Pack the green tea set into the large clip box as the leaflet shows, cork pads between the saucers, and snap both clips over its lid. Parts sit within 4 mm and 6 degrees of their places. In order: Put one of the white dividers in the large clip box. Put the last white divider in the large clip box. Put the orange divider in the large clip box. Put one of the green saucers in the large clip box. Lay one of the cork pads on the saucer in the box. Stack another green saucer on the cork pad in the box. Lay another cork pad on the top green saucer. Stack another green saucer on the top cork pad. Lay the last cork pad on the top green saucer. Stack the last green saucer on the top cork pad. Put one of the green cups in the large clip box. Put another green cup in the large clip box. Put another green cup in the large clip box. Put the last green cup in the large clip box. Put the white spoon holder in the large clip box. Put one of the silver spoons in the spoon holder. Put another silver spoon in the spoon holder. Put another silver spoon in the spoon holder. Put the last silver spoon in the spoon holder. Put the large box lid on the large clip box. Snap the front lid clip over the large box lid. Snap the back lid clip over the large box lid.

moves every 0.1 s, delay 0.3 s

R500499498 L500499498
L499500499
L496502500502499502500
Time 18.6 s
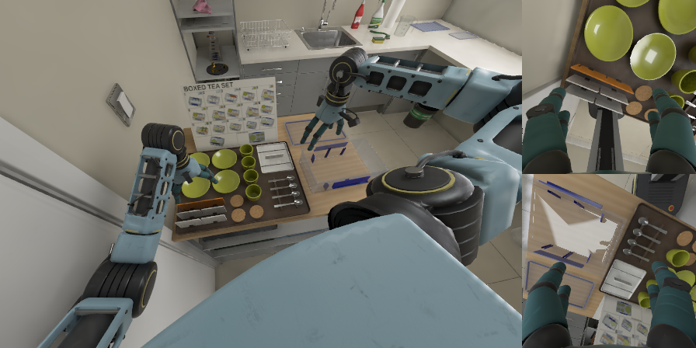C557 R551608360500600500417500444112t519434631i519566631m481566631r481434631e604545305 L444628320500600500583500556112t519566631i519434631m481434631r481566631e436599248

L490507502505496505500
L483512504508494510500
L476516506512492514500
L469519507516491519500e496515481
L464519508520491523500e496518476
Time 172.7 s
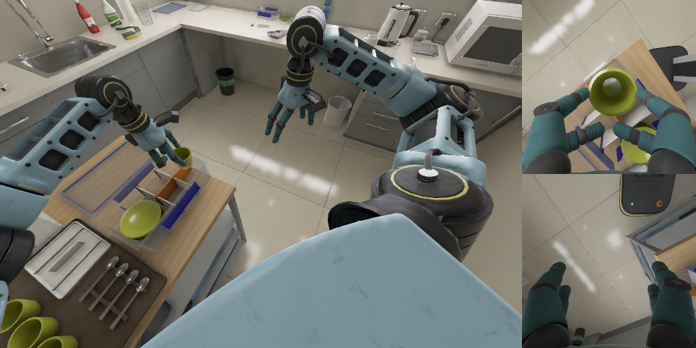C557 R520588349500600500417500444112t519434631i519566631m481566631r481434631e588557323 L432606334518598509544500410058t519542631i519468632m481487605r481513606e407561254

hold
hold
hold
L500506499
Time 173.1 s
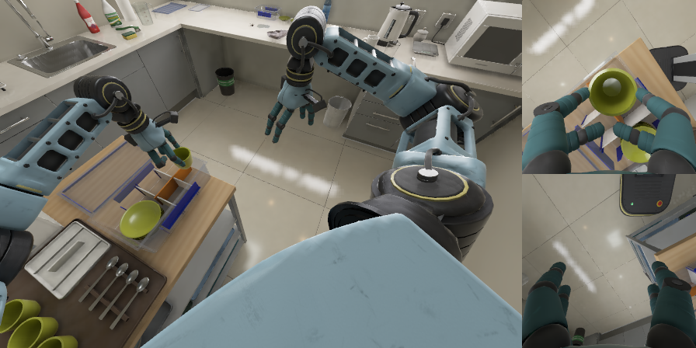C557 R520588349500600500417500444112t519434631i519566631m481566631r481434631e588557323 L432606334518598509545500410058t519542631i519468632m481487605r481513606e407561254

L500515499
L500525499
L499532499
L499537499
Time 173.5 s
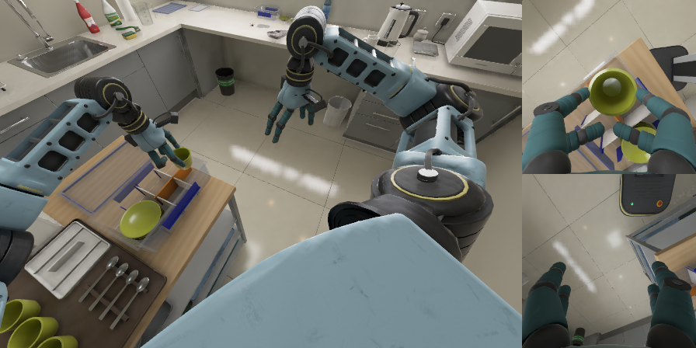C557 R520588349500600500417500444112t519434631i519566631m481566631r481434631e588557323 L432608334519598509545500410058t519542631i519468632m481487605r481513606e407562254

L499539498
L499536498
L499533499
L500525499
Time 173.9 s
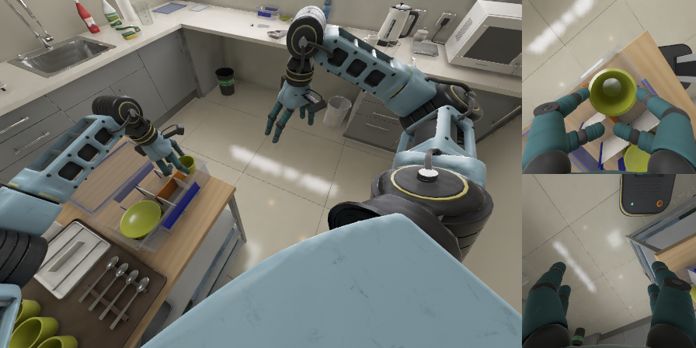C557 R520588349500600500417500444112t519434631i519566631m481566631r481434631e588557323 L432620334519598509545500410058t519542631i519468632m481487605r481513606e408567253

L500518499
L500513498
L500510498
L500506498
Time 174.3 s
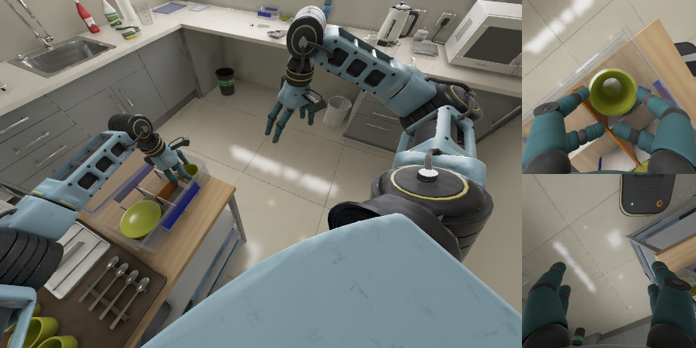C557 R520588349500600500417500444112t519434631i519566631m481566631r481434631e588557323 L432629334519598509545500410058t519542631i519468632m481487605r481513606e409571253

hold
hold
Lt500499500i500502499
hold
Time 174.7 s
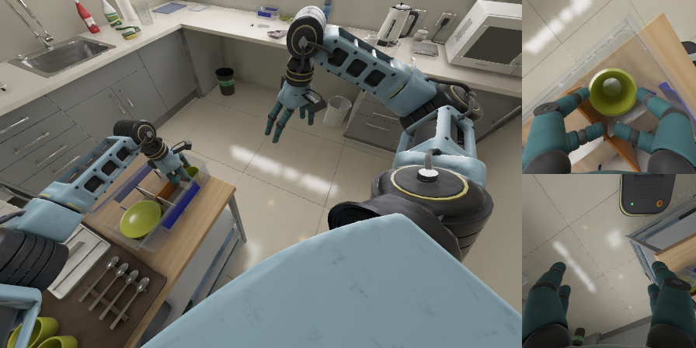C557 R520588349500600500417500444112t519434631i519566631m481566631r481434631e588557323 L432632334518598509545500410058t519542631i519468632m481487605r481513606e410572253

Li500504499
Lt500504500i500501499
Lt500506500i500499500
Lt500507500
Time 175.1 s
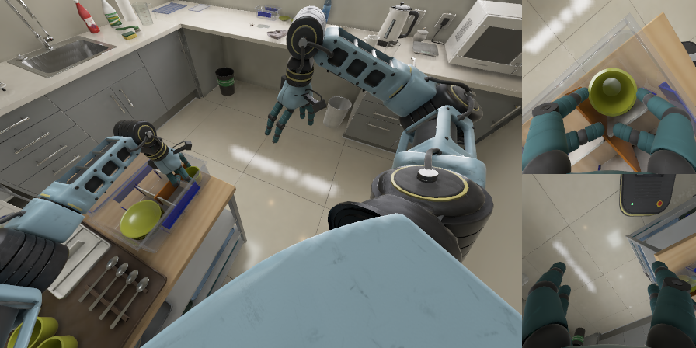C557 R520588349500600500417500444112t519434631i519566631m481566631r481434631e588557323 L432632334518598509545500410060t519543631i519467631m481487605r481513606e410572253

Lt500502500i500498501
Lt500498500i500499501
Lt500496500
hold
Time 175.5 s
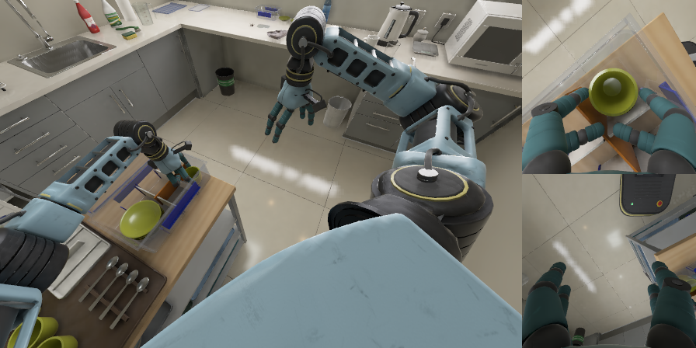C557 R520588349500600500417500444112t519434631i519566631m481566631r481434631e588557323 L432632334518598509545500410067t519549631i519466631m481487605r481513606e410572253

hold
hold
hold
L499491498
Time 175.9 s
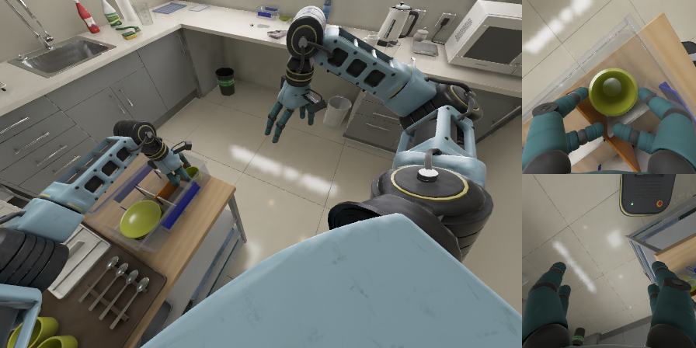C557 R520588349500600500417500444112t519434631i519566631m481566631r481434631e588557323 L432632334518598509545500410064t519545631i519465632m481487605r481513606e410572253

L499480498
L500464499
L500452498500499500500t500499500i500500499
L497444494499496500500i500499499
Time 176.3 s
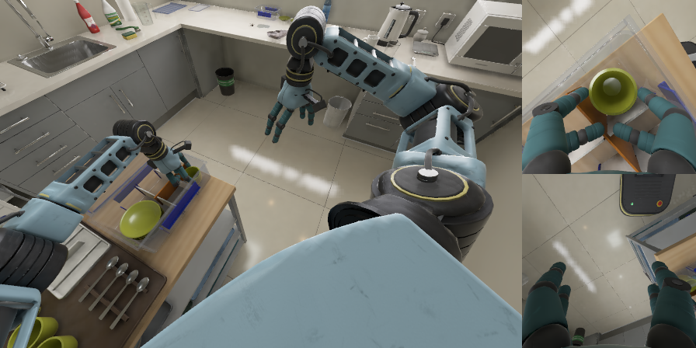C557 R520588349500600500417500444112t519434631i519566631m481566631r481434631e588557323 L431630334518598509545500411064t519545631i519465632m481487605r481513606e409571253

L492444488498491500500
L485457478496483500500
L478474470494476501500
L474489464493471501500
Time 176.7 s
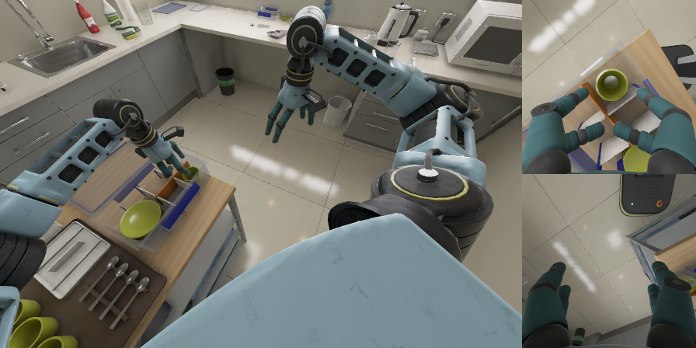C557 R520588349500600500417500444112t519434631i519566631m481566631r481434631e588557323 L431613333518598510548500413064t519545631i519465631m481487605r481513606e405564252

L472497462493469501500
L472501461493468501500
L472503461493467502500
L472503461494467502500
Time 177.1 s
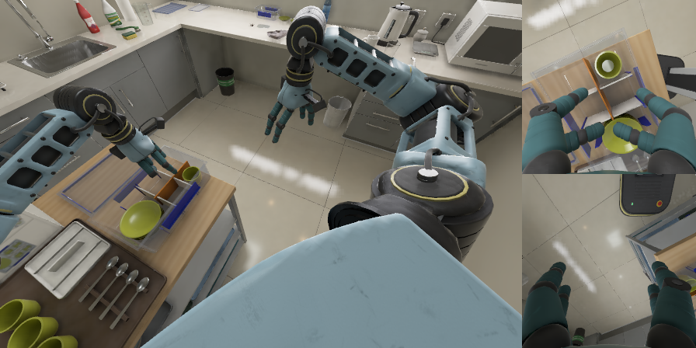C557 R520588349500600500417500444112t519434631i519566631m481566631r481434631e588557323 L423606323514599508573496431064t519545631i519464631m481487605r481513606e397563244

L471503461494467502500
L471503461495467502500
L471504461495467502500
L472504460495467503500
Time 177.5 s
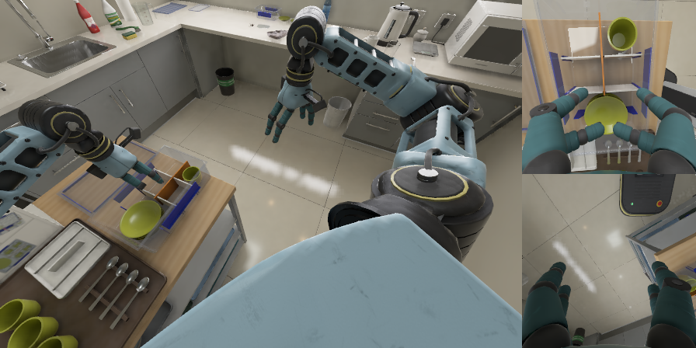C557 R521588349500600500417500444112t519434631i519566631m481566631r481434631e588557323 L414607310509599506593494464064t519545631i519464631m481487605r481513606e390563233

L472504460496467503500
L472503461496466503500
L472503461497466503500
L472503461497467503500
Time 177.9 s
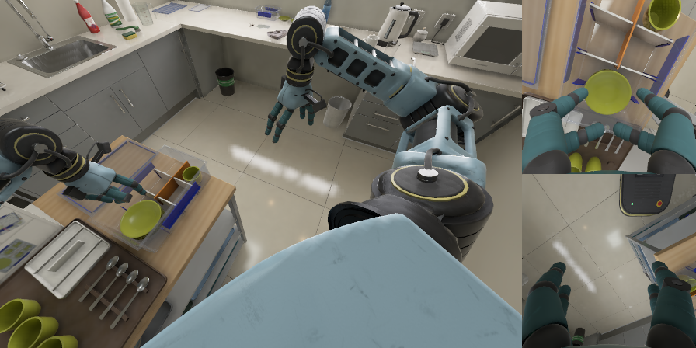C557 R521588349500600500417500444112t519434631i519566631m481566631r481434631e588557323 L404608297504600504600496502064t519545631i519464631m481487605r481513606e385563220

L472503461498467503500
L472503461498467504500
L472503462498467504500
L472504462499467504500
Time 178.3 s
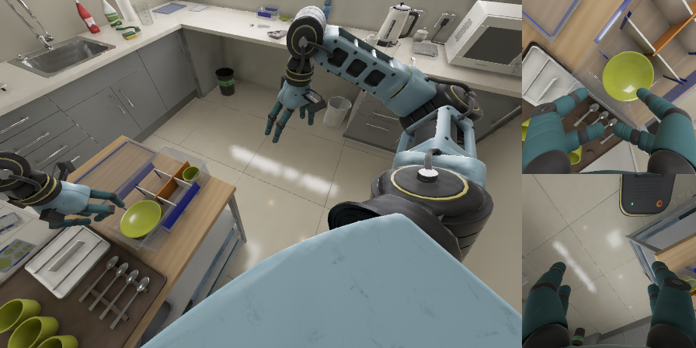C557 R521588349500600500417500444112t519434631i519566631m481566631r481434631e588557323 L395610284499600502591500540064t519545631i519464631m481487605r481513606e382563208

L472505462499468504500
L472506462500468504500
L473506462500468505500
L472508462501467505500
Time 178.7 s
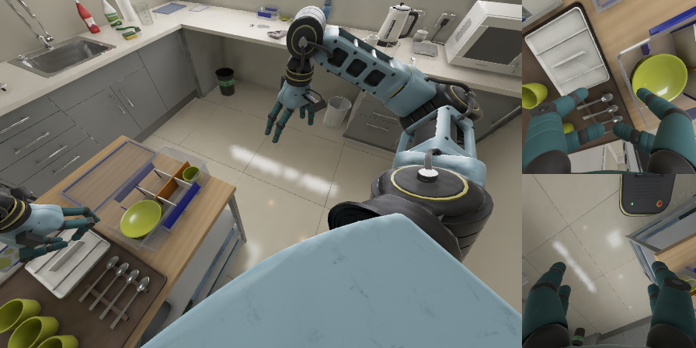C557 R520588349500600500417500444112t519434631i519566631m481566631r481434631e588557323 L385611271494600500569504572064t519545631i519464631m481487605r481513606e382561195

L473509462501467505500
L472510461501467505500
L473511461502468505500
L473511462503468506500
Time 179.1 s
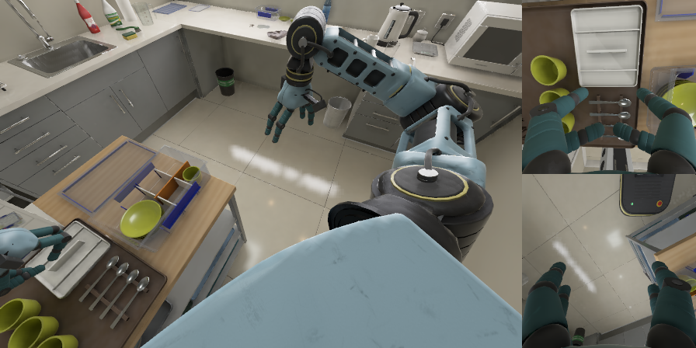C557 R520588349500600500417500444112t519434631i519566631m481566631r481434631e588557323 L376614258489599498537506593064t519545631i519464631m481487605r481513606e384558183

L473511462503468506500
L474510464503470506500
L477509467503472505500
L482507474502478504500
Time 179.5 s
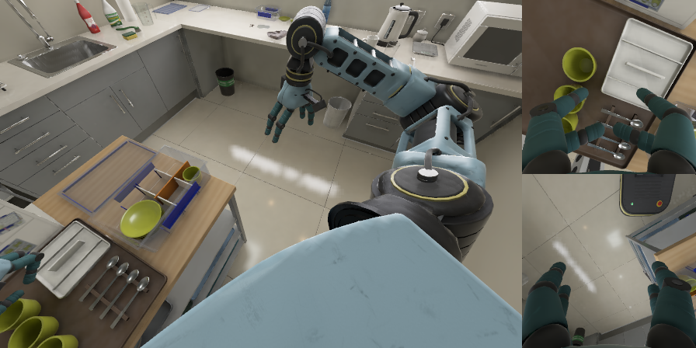C557 R520588350500600500417500444112t519434631i519566631m481566631r481434631e588557323 L366618246485599496499504600064t519545631i519464631m481487605r481513606e388554173

L487505481502484503500
L493503489501491502500
hold
L499500498500499501500
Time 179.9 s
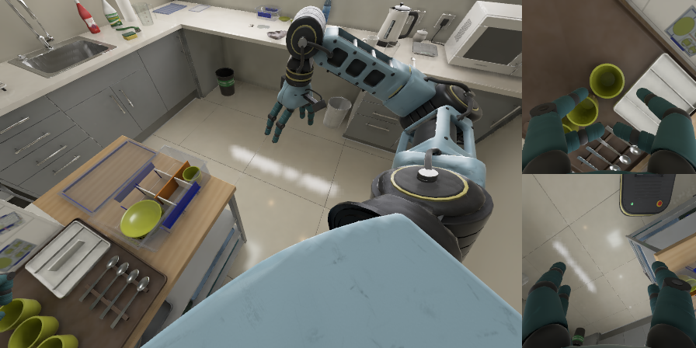C557 R520588350500600500417500444112t519434631i519566631m481566631r481434631e588558324 L359621236481598494471500596064t519545631i519464631m481487605r481513606e390551167

hold
hold
hold
hold
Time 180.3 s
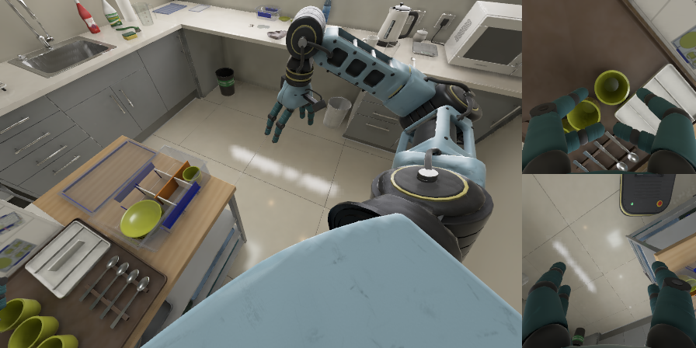C557 R520588350500600500417500444112t519434631i519566631m481566631r481434631e588558323 L358621235480598494468500595064t519545631i519464631m481487605r481513606e391551167

hold
L502499500
hold
hold
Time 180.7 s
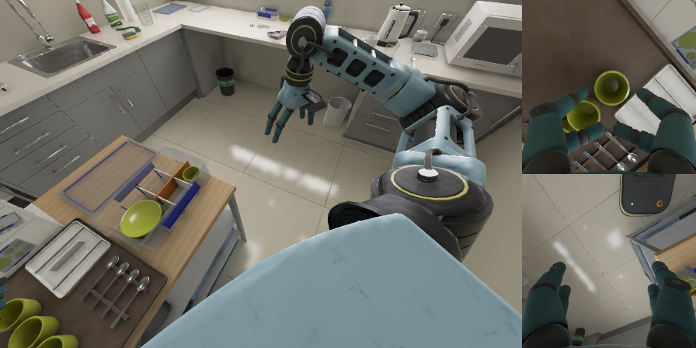C557 R520588350500600500417500444112t519434631i519566631m481566631r481434631e588558323 L358621235480598493468500595064t519545631i519464631m481487605r481513606e391551167

L501500500
L501500500
hold
hold
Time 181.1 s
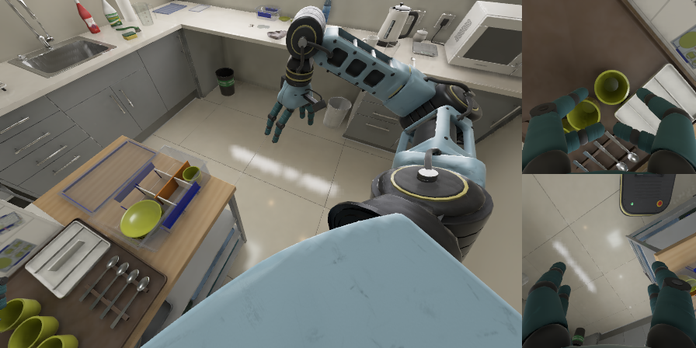C557 R520588350500600500417500444112t519434631i519566631m481566631r481434631e588558323 L359621235480598494468500595064t519545631i519464631m481487605r481513606e391551167

Lt500504500i500497500
hold
hold
hold
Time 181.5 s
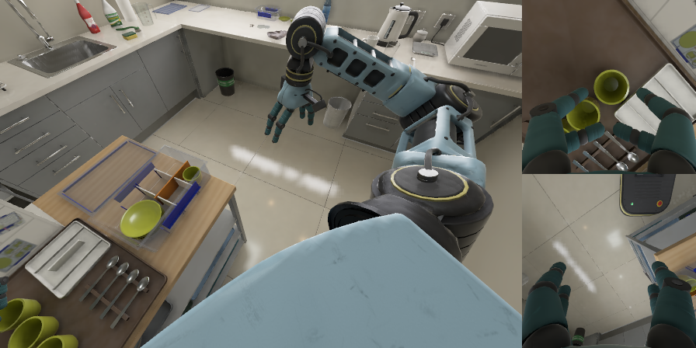C557 R520588350500600500417500444112t519434631i519566631m481566631r481434631e588558323 L359621235480598493468500595065t519545631i519464631m481487605r481513606e391551167

hold
hold
hold
hold
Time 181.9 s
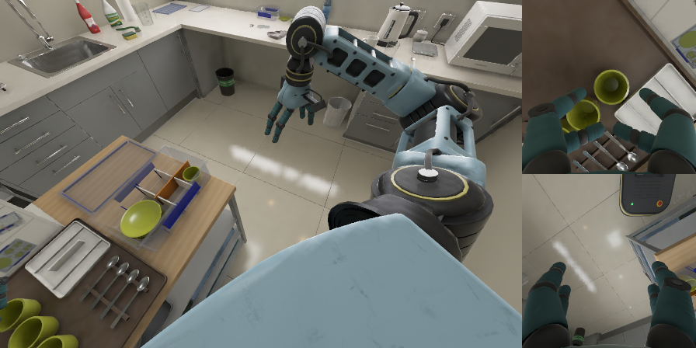C557 R520588350500600500417500444112t519434631i519566631m481566631r481434631e588558323 L359621235480598493468500595070t519548631i519462631m481487605r481513606e391551167

hold
L501506499
L501514499
L501522499
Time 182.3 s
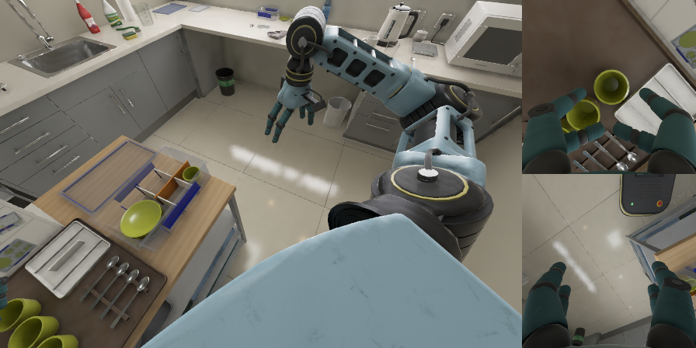C557 R520588350500600500417500444112t519434631i519566631m481566631r481434631e588558323 L359621235480598493468500595070t519548631i519462631m481487605r481513606e391551167

L501525499
L501523500
L501518499
L501511499
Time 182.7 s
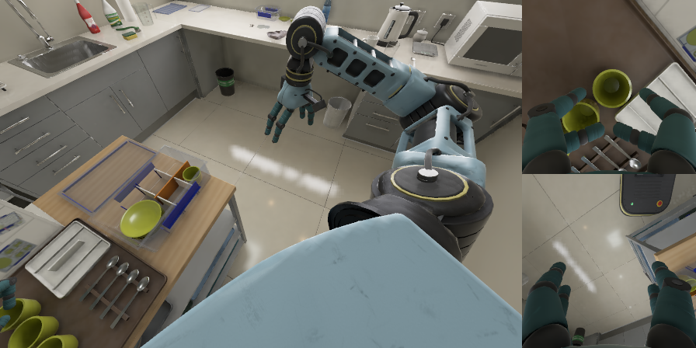C557 R520588350500600500417500444112t519434631i519566631m481566631r481434631e588558323 L359627235480598493468500595070t519548631i519462631m481487605r481513606e390552168

L501505499
hold
hold
hold
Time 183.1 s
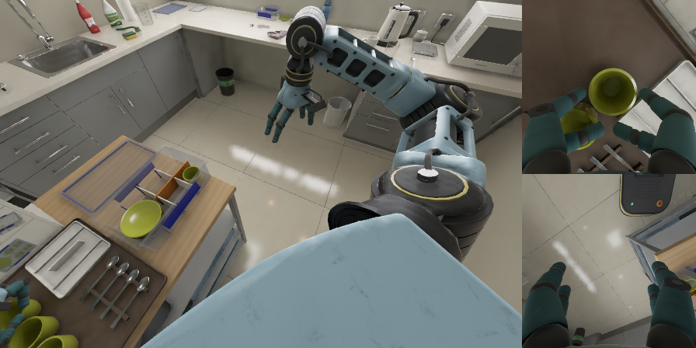C557 R520588350500600500417500444112t519434631i519566631m481566631r481434631e588557323 L359632235480598493468500595070t519548631i519462631m481487605r481513606e390554169

Lt500493500i500507500
hold
hold
Lt500497500
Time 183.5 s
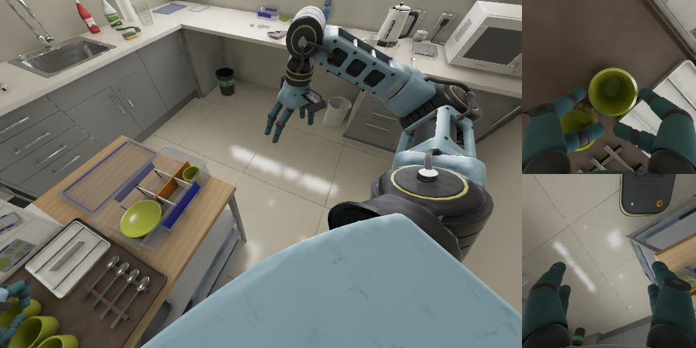C557 R520588350500600500417500444112t519434631i519566631m481566631r481434631e588557323 L359632235480598494468500595068t519547631i519463631m481487605r481513606e390554169

Lt500496500i500506500
Lt500494500i500508500
Lt500494500i500510500
Lt499493500i500511499
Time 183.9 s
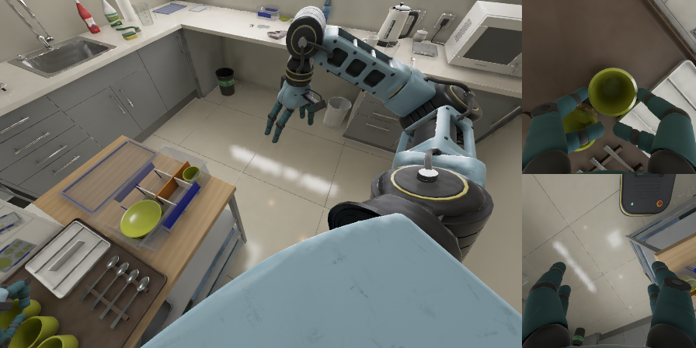C557 R520588350500600500417500444112t519434631i519566631m481566631r481434631e588558323 L359632235480598494468500595060t519543631i519466631m481487605r481513606e390554169

Lt499492500i500512498
Li500514497
hold
hold
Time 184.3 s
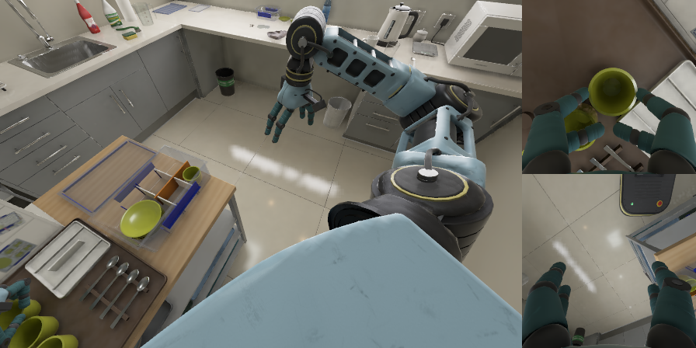C557 R520588350500600500417500444112t519434631i519566631m481566631r481434631e588557323 L359632235480598493468500595058t518542631i519467632m481487605r481513606e389554169

L501494500
L501487500
L501473499
L501461500
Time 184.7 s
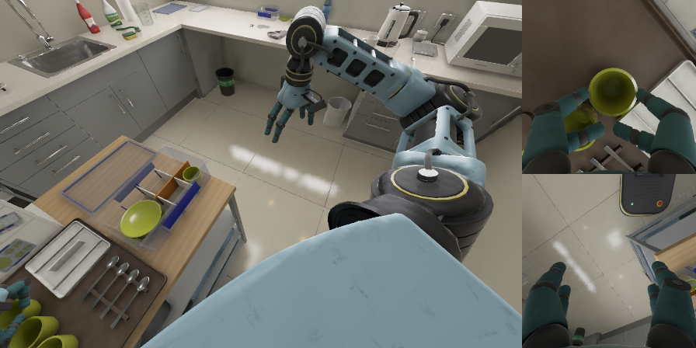C557 R520588350500600500417500444112t519434631i519566631m481566631r481434631e588558323 L359632235480598493468500595058t518542631i519468632m481487605r481513606e390554169

L505449506
L510445515
L522453534500499500500
L532467552
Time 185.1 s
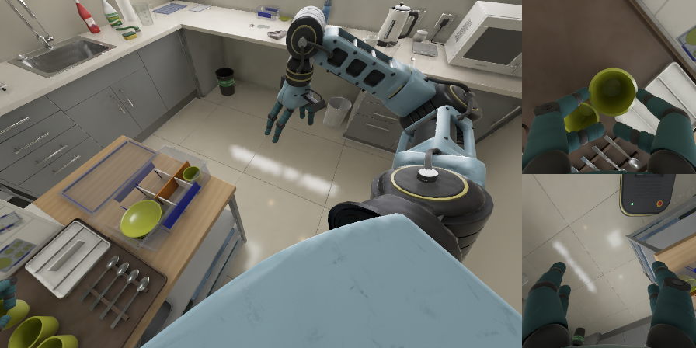C557 R520588350500600500417500444112t519434631i519566631m481566631r481434631e588557323 L359621236480598494468499595058t518542631i519468632m481487605r481513606e391551167

L540479565499498500500e478524560
L544484570500498500500e481523571
L545488571500498500500e487520577
L546491571500498500500
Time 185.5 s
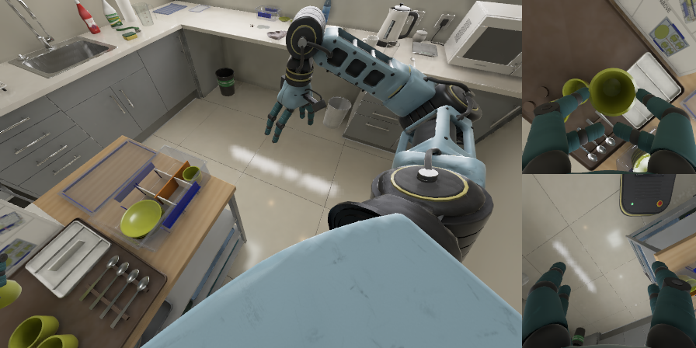C556 R520588350500600500417500444112t519434631i519566631m481566631r481434631e588558324 L368608251480598493466500594058t518542631i519468632m481487605r481513606e385556178

L546494571e501509580
L546497572501499500500e508499580
L546499572501498500500e515490579
L546500572e522484577
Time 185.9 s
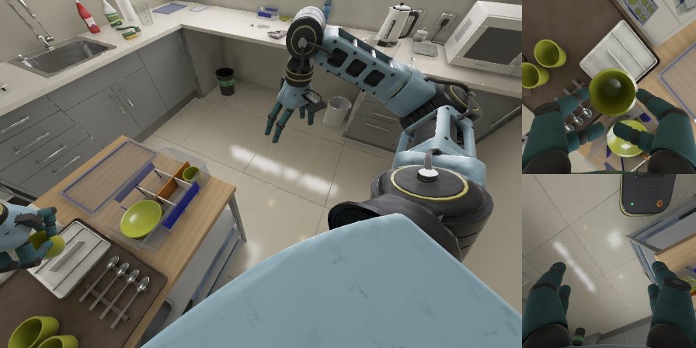C557 R521588349500600500417500444112t519434631i519566631m481566631r481434631e588557323 L382605275481598492464501593058t518542631i519468632m481487605r481513606e382562204

L545500571501498501500e530485574
L544500570
L542501566502499500500
L539501560502499500500
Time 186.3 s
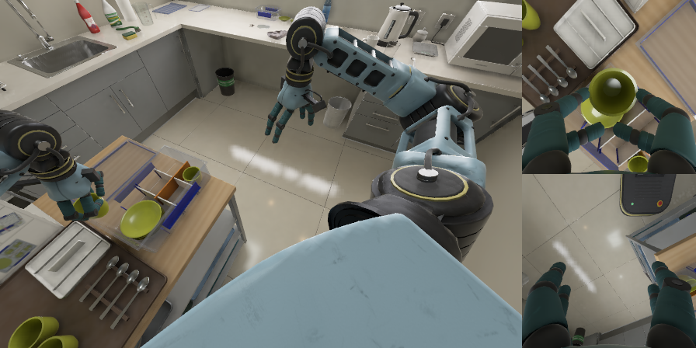C557 R521588349500600500417500444112t519434631i519566631m481566631r481434631e588557323 L397605300481598491462501592058t518542631i519468632m481487605r481513606e388558231

L531501548502499500500
L522500534
L512500519
hold
